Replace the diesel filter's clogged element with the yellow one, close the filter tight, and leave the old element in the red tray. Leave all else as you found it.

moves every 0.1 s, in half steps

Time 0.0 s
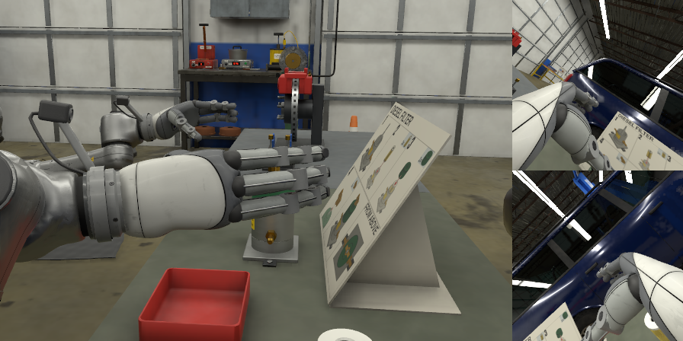C514 R503531376564507577576480439104t509490633i525612635m507613635r489613631e430596298 L478542531580510441442536427104t509510633i525388635m507387635r489387631e344583551

R498498499 L498498499
R498494499 L498492499
R498482499e500484500 L498480499e502484501
R497464497e499468502 L497464497e501468498
R496450499e502454501 L497450497e502454501
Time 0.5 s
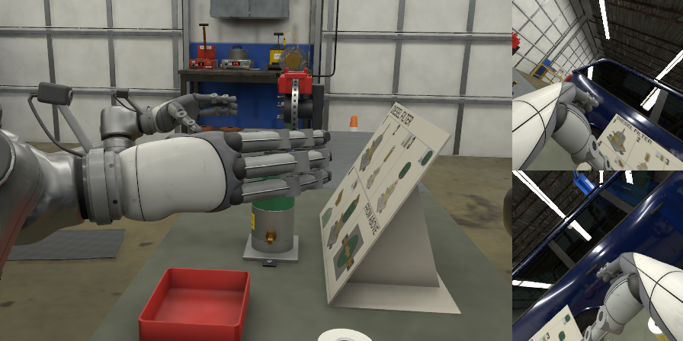C514 R503526376564507577576480439104t509490633i525612635m507613635r489613631e430593298 L478537531580510441442536427104t509510633i525388635m507387635r489387631e344579551

R496446499e507450501 L497446497e502450504
R498448499e506452500 L498448499e502452504
R500454497e501456498 L498454499e502456501
R498456499e500456500 L498454499e502456501
R498456499e500456500 L498454499e502456501
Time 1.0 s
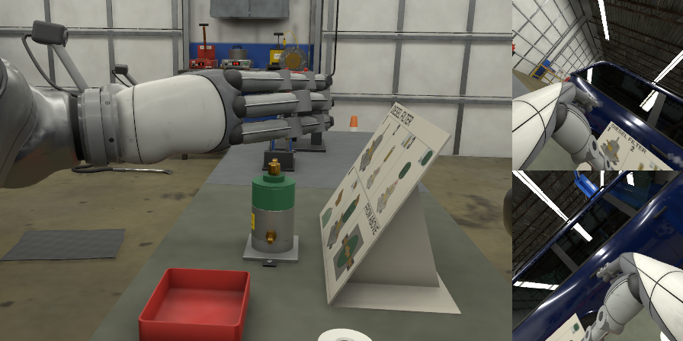C514 R503513376564507577576480439104t509490633i525612635m507613635r489613631e431580298 L478524531580510441442536427104t509510633i525388635m507387635r489387631e344566552

R498460499e494460500 L498458499e501460498
R497472497e487470500 L498470499e501470493
R497486497
hold
hold
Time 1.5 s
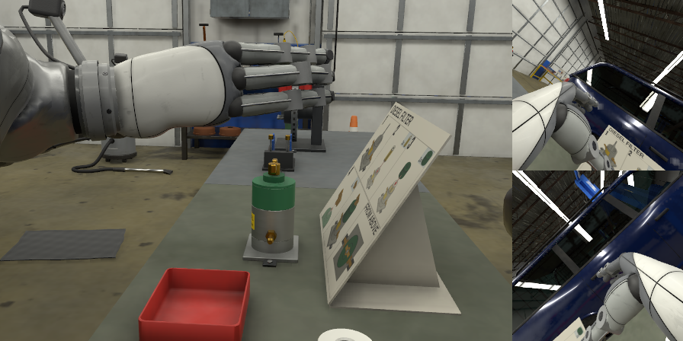C514 R503509376564507577576480439104t509490633i525612635m507613635r489613631e430574297 L478520531580510441442536427104t509510633i525388635m507387635r489387631e344560551

hold
hold
R505508512493498505500t500502501i500498501m500498500r500498500 L513500488507504504500t500498501i500502501m500502500r500502500
R515522529487496512500t500501500i500499500m500499500r500496500 L533506476514506509500t501495501i500506501m500506500r500506500
R525534545479496519500t500512503i500494502m500496501 L555512463521510512500t501492501i500509501m500509500r500509500
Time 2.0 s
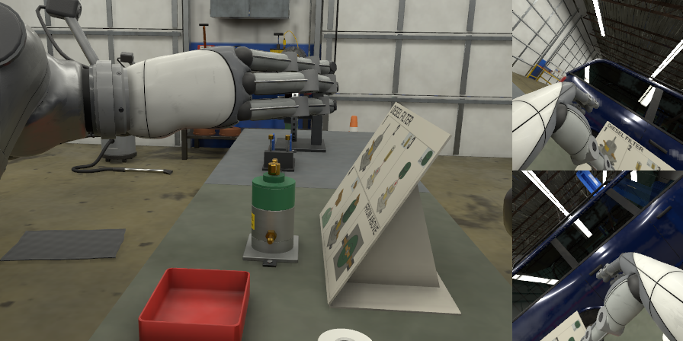C514 R505511379562513577578481441103t509492633i525610636m507612635r489611631e433572298 L481521528578515440439537430101t509508634i525391636m506390635r489389631e347557554

R529542553473494522500t500502500i500502499m500499500r500499500 L569516456526512516500t502490500i500508499m500510500r500510500
R524546555472494524500t500501500i500501499r500499500 L571514450529512519500t502490500i500503498m500511500r500510500
R520546551471494525500t499509501i500498500m500498500 L569514446530512520500t502491500m500511500r500511500
R512544544471494525500t500498500i500500499m500499500 L565512445530514520500t501491500i500502499m500511500r500511500e587384542
R508544541471494525500t500498499m500498500 L562512445530514520500t502490500i500507500m500511500r500511500e591380532
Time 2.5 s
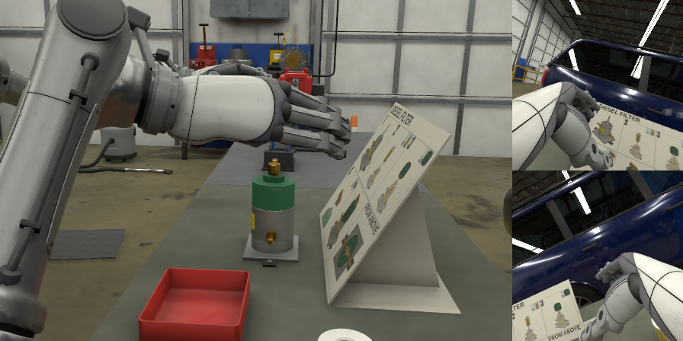C514 R511526394551547572585485450094t510498635i525607636m507609636r489609631e447563304 L501527514565545438424542450071t512492634i525401635m506408635r489408631e368535566

R505542538471492525500i500502499 L556510443530514520500t502490500i500510500m500505500r500505500e594384519
R500540534472492526500 L553510440531512519500t500497500i500511500m500505500r500505500e594386509
R495538527471494525500 L546508442531512519500t500497500i500510500m500504500r500504500e589404500
R491538523471494525500t500499500e539452522 L541508445529512519500t500498500i500505500e586436491
R485532521471492525500e537434513 L534506445529514519500i500501500m500501500e584456487
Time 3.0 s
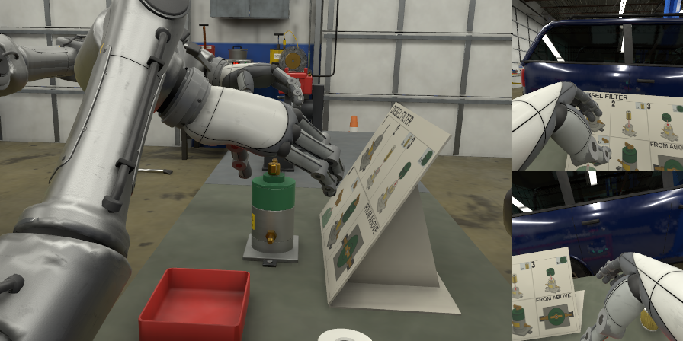C514 R510539402533574559590494458098t509494633i525609635m507608635r489609631e459553311 L514532499548569446413538470053t513484634i525415636m506416635r489415631e391511568

R484532516474492525500e533438507 L528510445530514520500t501486498i500507499m500504499
R487524510479494519500e528446508 L522510446531514519500t500499500i500501500m501500500
R490514505484496513500e520460507 L518510445531514519500m500499500
R492506501491498508500e512478505 L511508449530512520500m500498501
R496500499 L507508454530512520500
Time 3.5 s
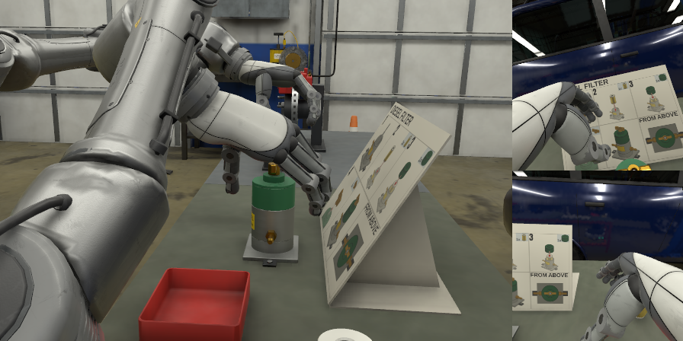C514 R507544404520585548592500461099t509494634i525609635m507608635r489609631e465541313 L519536487529588463404527490050t513482634i525416635m507416636r489415631e410505563

L502506457531514519500
L501506462530514517500
L496504468529514519500
L493504471529514519500
L491504474529514519500
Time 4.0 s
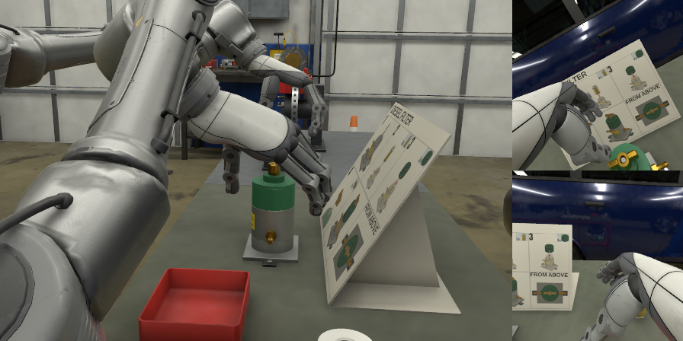C514 R507544404520585548592500462099t509494634i525609635m507608635r489609631e465541313 L518539480510598485401511508051t513483634i525416636m507416636r489415631e425501556

L488504477528512516500
L489502483522510514500
L492500488515508510500
L495498493509504505500
hold
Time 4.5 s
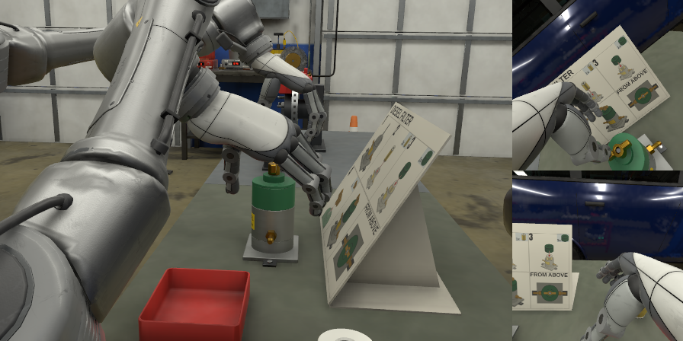C514 R507544404520585548592500462099t509494634i525609635m507608635r489609631e465541313 L516540477500600500401500516051t513483634i525416636m507416636r489415631e433498551

hold
L498498499500500500500
hold
hold
hold
R497498497 L497496497
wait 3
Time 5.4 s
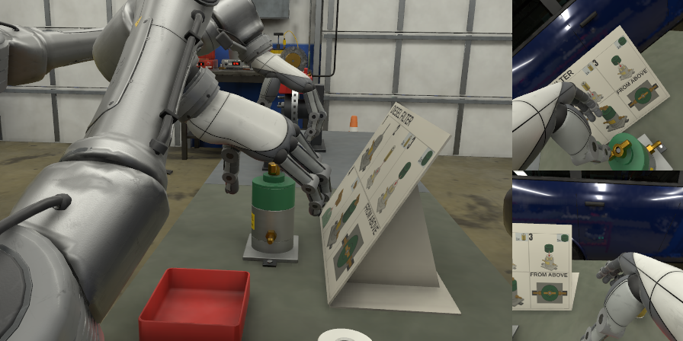C514 R507544404520585548592500462099t509494634i525609635m507608635r489609631e465541312 L516540477500600500401500516051t513483634i525416636m507416636r489415631e434498551

L514512499
L530526499
L537540503
L535548506
L520546507
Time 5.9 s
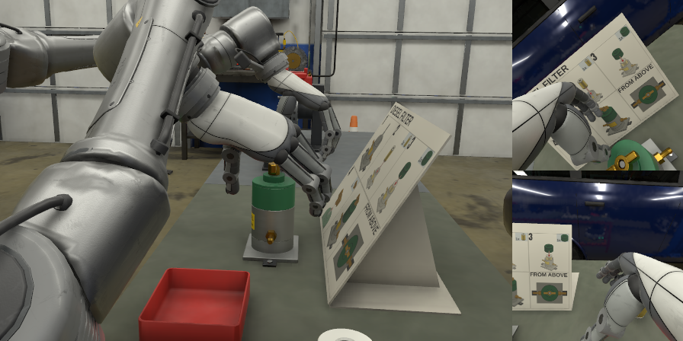C514 R507544404520585548592500462099t509494634i525609635m507608635r489609631e465541312 L524549478499600500401499516051t513483634i525416636m507416636r489415631e438503548

L505538510e500514500
L491520514e491506508
L484504516
L477496515
L473502511
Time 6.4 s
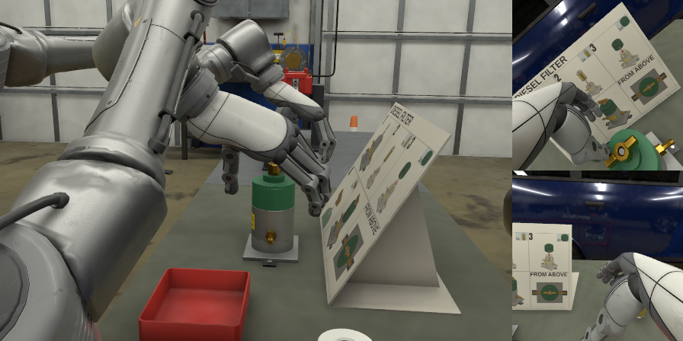C514 R507544404520585548592500462099t509494634i525609635m507608635r489609631e464540312 L521553482500600500401500516049t513480634i525416636m507416636r489415631e435504551

L468498504
L461498496
L458498478t499504500
L465498460
L487498447t499504500
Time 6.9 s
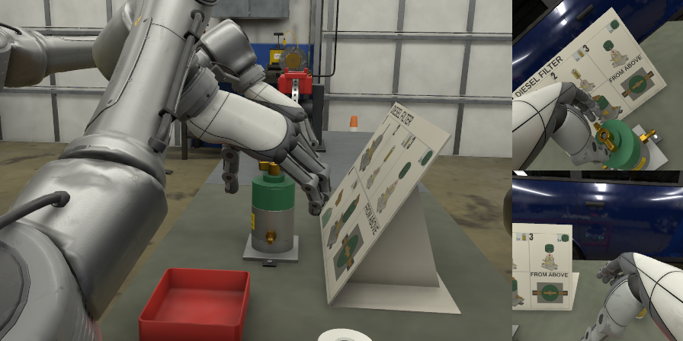C514 R507544404520585548592500462099t509494634i525609635m507608635r489609631e465540312 L512553477500600500401500516052t513483634i525416636m507416636r489415631e432504553

L511496444
L536496457
L551496477e541506470
L550496506t501496500e523498482
R497498500 L541498532t501494500
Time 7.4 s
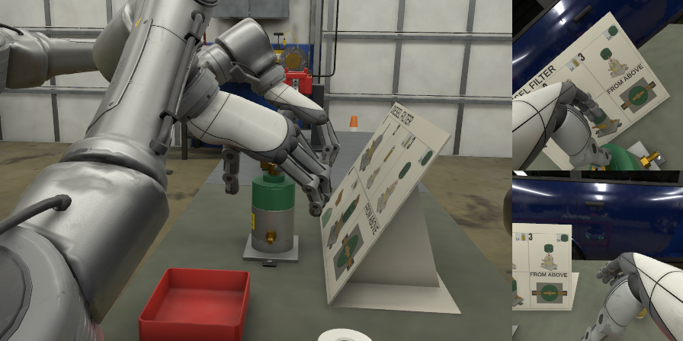C514 R507544404520585548592500462099t509494634i525609635m507608635r489609631e465541312 L523553472499600500401499516056t512487634i525416636m507416636r489415631e441505546

L518496550t501493500
L496498557t501494500
L468498547
L450498528
L445498500
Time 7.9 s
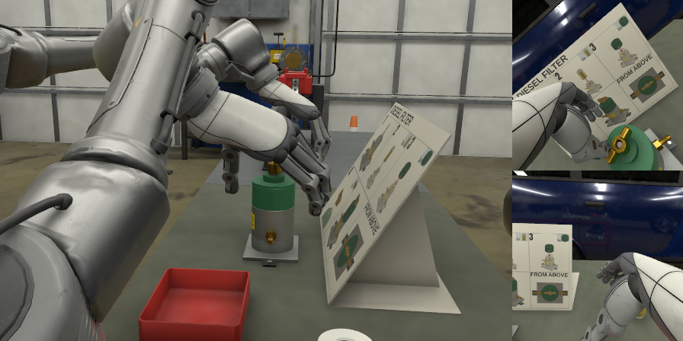C514 R507544404520585548592500462099t509494634i525609635m507608635r489609631e465541312 L518552482500600500401500515045t514477634i525416636m507416636r489415631e433504552

L450498476t499505500
L468498454t499506500
L491498443t499506500
L520498446
L539498460
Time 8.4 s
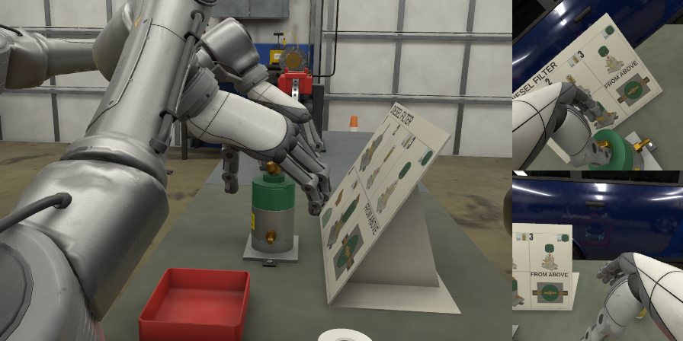C514 R507544404520585548592500462099t509494634i525609635m507608635r489609631e465541313 L515552471500600500401500516055t512487634i525416636m507416636r489415631e436505549

L550496487e535502474
L551496511t501496500
L536496535t501494500
L516498553t501494500
L488498555t501495500
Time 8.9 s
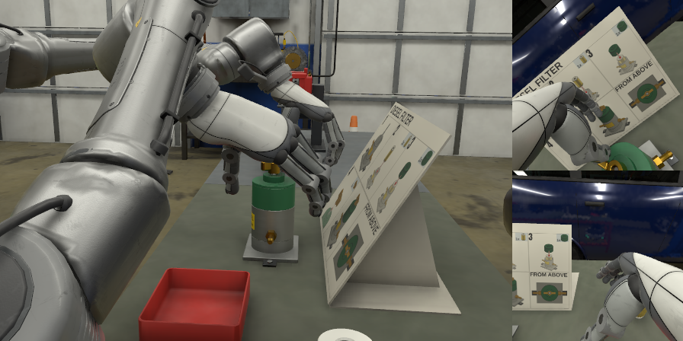C514 R507544404520585548592500462099t509494634i525609635m507608635r489609631e465541312 L524552478500600500401500516049t513481634i525416636m507416636r489415631e439505547

L463498544
L446498520
L443498496t499503500
L455498470t499505500
L473498451t499506500
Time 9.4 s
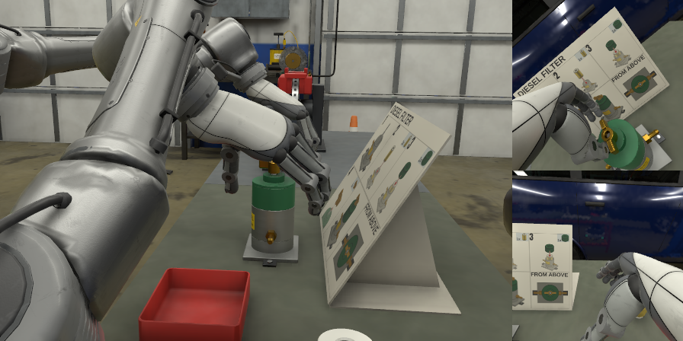C514 R507544404520585548592500462099t509494634i525609635m507608635r489609631e465541312 L514552480501600500401501515047t514479634i525416636m507416636r489415631e431504553

L499498442t499506501e544504469
L524498447
L544496466
L552498491t501496500
L546496520t501494499
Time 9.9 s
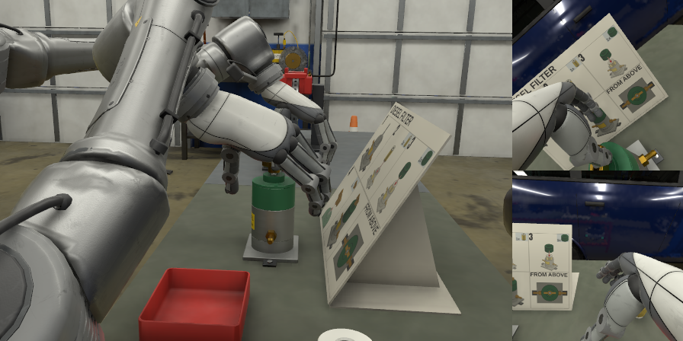C514 R507544404520585548592500462099t509494634i525609635m507608635r489609631e465541313 L521552471499600500401499516056t512488635i525416636m507416636r489415631e441505546

L532496540t501493499
L507496553t501493499
L480498554
L459498539
L445500516
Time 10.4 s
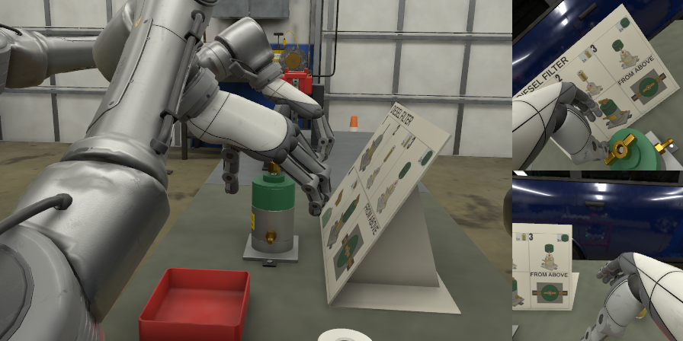C514 R507544404520585548592500462099t509494634i525609635m507608635r489609631e465541312 L519552482500600500401500516045t514477633i525416636m507416636r489415631e434504551

L445500488t499504501
L457498464t499506501
L481498448t499506501
L505498441t499505500e544508472
L530498452e550506466
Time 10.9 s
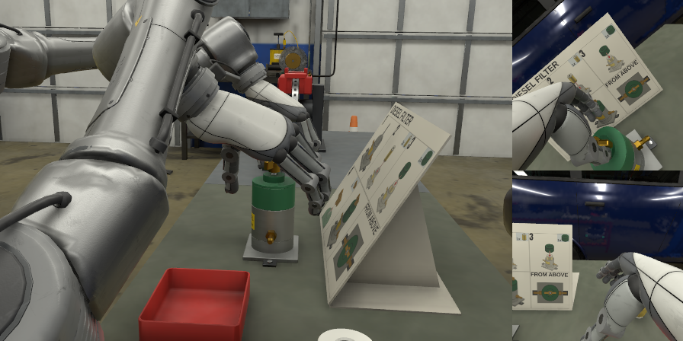C514 R507544404520585548592500462099t509494634i525609635m507608635r489609631e465541313 L514552472500600500401500516055t513486634i525416636m507416636r489415631e435504550

L547496472t500499500
L551498501t501496500
L546496526t501494500
L524496546t501492500
L500496555t501494500
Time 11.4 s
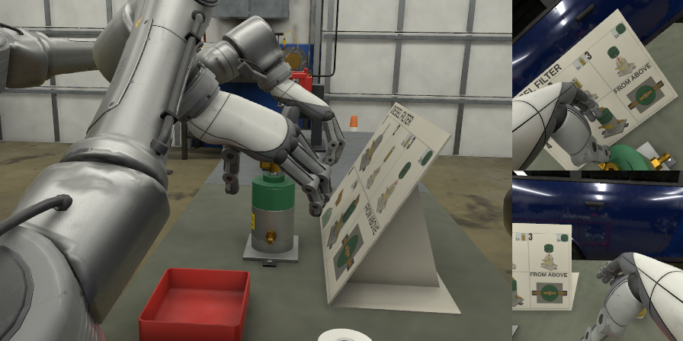C514 R507544404520585548592500462099t509494634i525609635m507608635r489609631e465541312 L524552476500600500401500516050t513482634i525416636m507416636r489415631e440505547

L473498551
L455498535
L444500508
L449498480t500503500
L467498459t500503500
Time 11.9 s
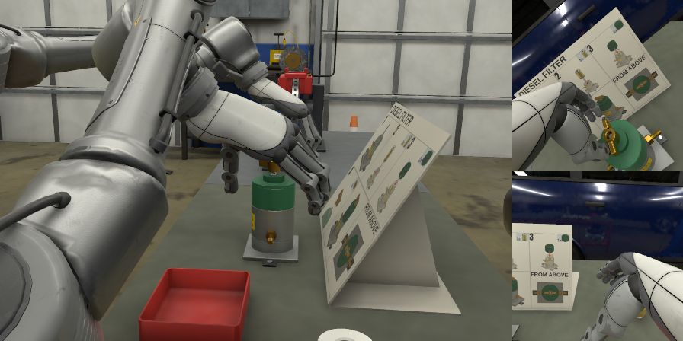C514 R507544404520585548592500462099t509494634i525609635m507608635r489609631e465541312 L514551480501600500401501515049t513480634i525416636m507416636r489415631e431503553

L489498448
L503498456e535504477
L509498471e529498478
L507496485e516502490
hold
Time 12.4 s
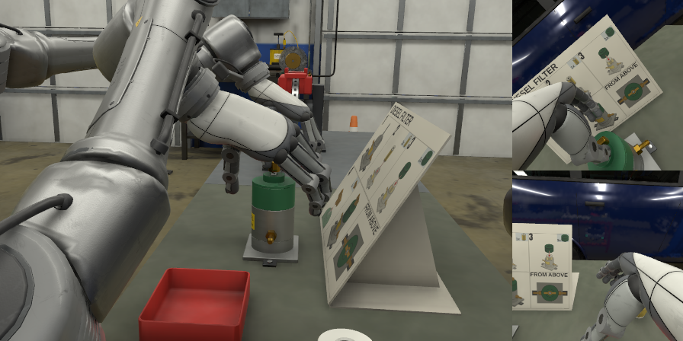C514 R507544404520585548592500462099t509494634i525609635m507608635r489609631e465541313 L515551472500600500401500516051t513482634i525416636m507416636r489415631e437504549

hold
hold
L488498508t500498500i500502500m500503500r500502500
L479498519t501495500i500505500m500506500r500505500
L477500525
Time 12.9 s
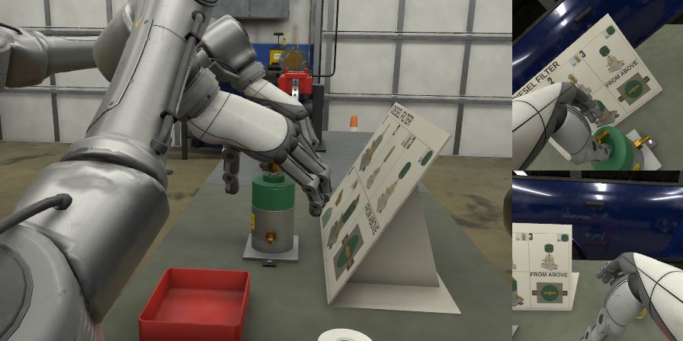C514 R507544404520585548592500462099t509494634i525609635m507608635r489609631e465541312 L513551474500600500401500516047t513481634i525418636m507418636r489417631e435504551

L481502523t501495500i500505500m500506500r500505500
L487500518t501496500i500505500m500506500r500505500
L492500512i500505500m500506500r500505500
L495500506t501496500i500505500m500506499r500505500
Lt501496500i500505500m500506499r500505500
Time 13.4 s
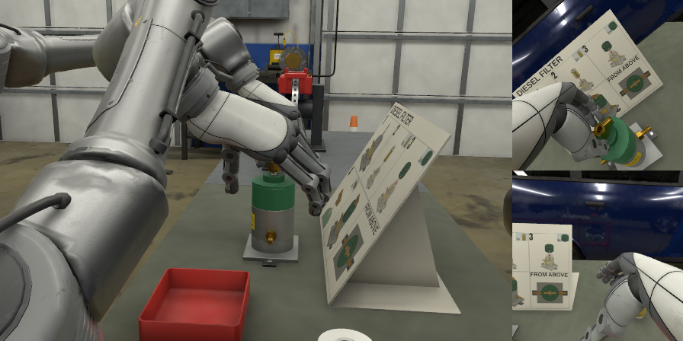C514 R507544404520585548592500462099t509494634i525609635m507608635r489609631e465541312 L510552478500600500401500516030t515474634i525426636m507428635r489426631e430503554

Li500505500m500506500r500505500
Lt501496500i500505500r500505500
Lt501496500i500505500m500505500r500505500
Lt501496500i500505500m500506500r500505500
Lt501496500i500506500r500505500
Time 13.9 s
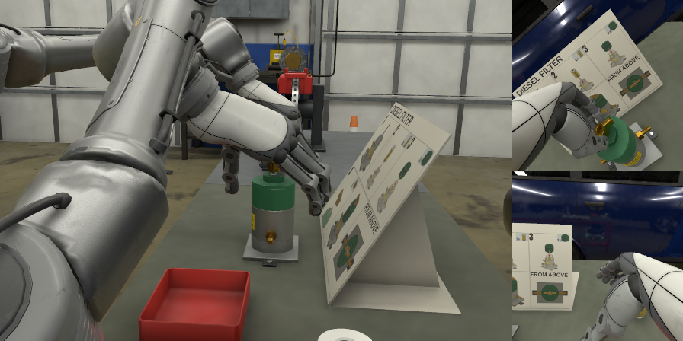C514 R507544404520585548592500462099t509494634i525609635m507608635r489609631e465541312 L510552478500600500401500516017t515468634i525434636m507436636r489434631e430503554

Lt501496500i500506500m500505500r500505500
Lt500499500i500501499m500502499r500506500
Lt501490498i499505498m500504498r500506500
Lt502481494i498510496m500506497
Lt503474491i498514495m499508496
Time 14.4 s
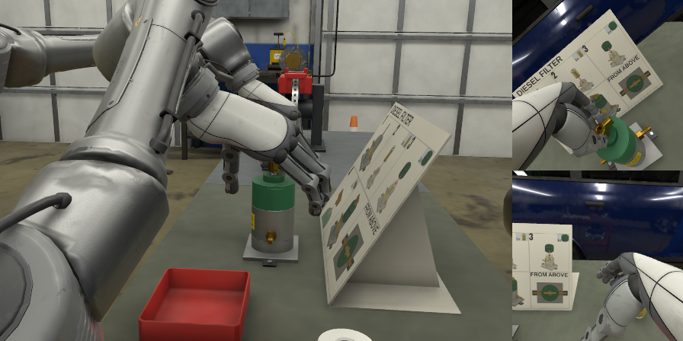C514 R507544404520585548592500462099t509494634i525609635m507608635r489609631e465541312 L510552478500600500401500516013t516466634i524436635m507438636r489442631e430503554

Lt502476491
Lt502476491i498516494m499510496r500502500
Rt500499500i500501501m500502500r500501500 L498498499500496500500t501484495i499512496m500507497
Rt499496499i500503500m500505500r500504500 L498496499500476500500t501484495
R499498502i500503500 L498496499500456500500t501484495
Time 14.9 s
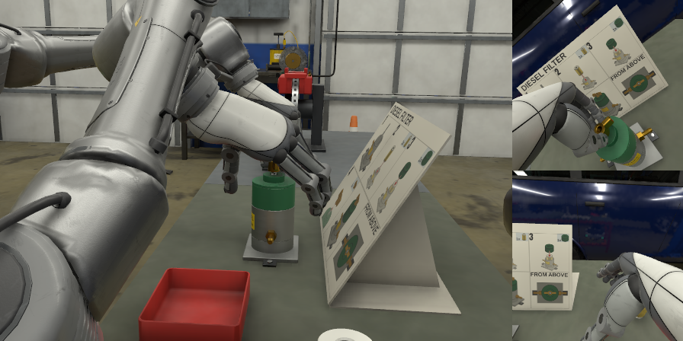C514 R507544404520585548592500462103t509492633i525611635m507611636r489611631e465541312 L510552478500600500400500505013t516466634i526436635m506438636r489443632e431503553

R498500521r500503500e512488513 L500492497501456498500t501482494m500507497
R497502547500498500500t500499500e525470526 L500486497501468498500t501479493i497513495m500508497
R499502575500494500500e535452545 L498470499500482500500t502477492i497514495
R498502595500492500500e541446560 L497456503t502476491i497515494m500509496
R499504601500494500500e539454575 L500454521494494498500t502476491
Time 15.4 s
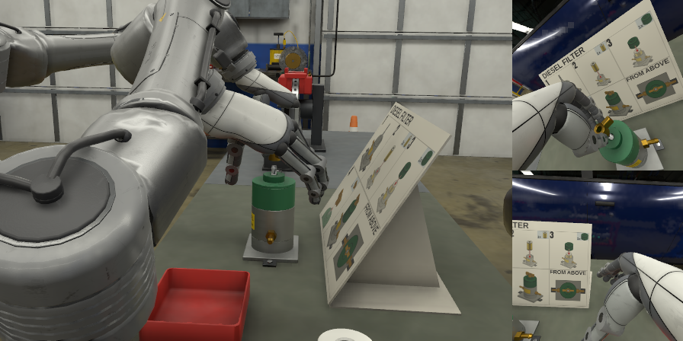C514 R507545419519586548594500465104t509490633i525612635m507613635r489613631e472532322 L510547478500600500401500484012t516465634i525436636m506438636r489444631e435502550

R498506605500494500500 L504462545488488495500t501483495i498512496m500507497
R499504607500492500500 L507480569481482492500t501483495m500508497e442490535
R499504607501492498500 L510500581477480491500t501480493i498513495m500508496e427492540
R498504605501494498500 L509510589475478489500t502477492i497515495m499509496
R497506602500494500500 L509512589475478489500t502475491i497515494
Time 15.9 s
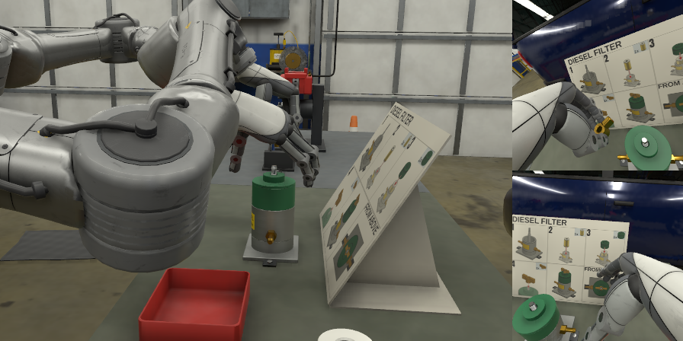C514 R508547449515586549596500471104t509490633i525612635m507613635r489613631e478528346 L513544498509598481406502467012t516466634i525436636m506438636r489444631e419499559

R499502601501494498500 L510510587473478488500t502475491
R498504595501494498500e497502587 L509512586473476488500t502476491
R498504577501494498500 L509512586475476489500t502476491
R499502554 L508512580477478491500t502476491
R499500526503498500500 L505510562481484492500t501476491
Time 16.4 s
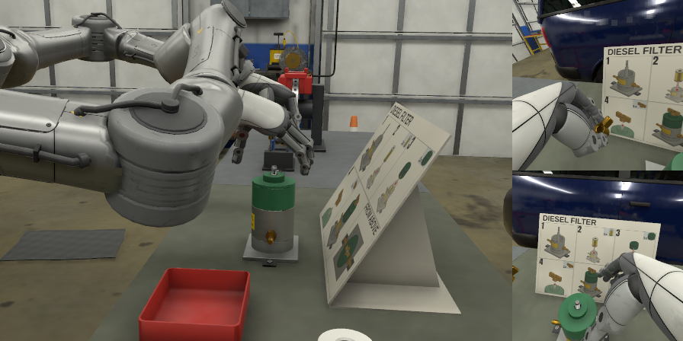C514 R508549470513586549597500475104t509490633i525612635m507613635r489613631e478526365 L517548519523590462414500449012t516465634i525436636m506438636r489444631e403498564

L504504542487488494500t501476491
L500500521t501476491
Lt501476491
Lt501476491
Lt501476491
R497502500t501504501i500498501m500498500r500498500 Lt501476491i498516494
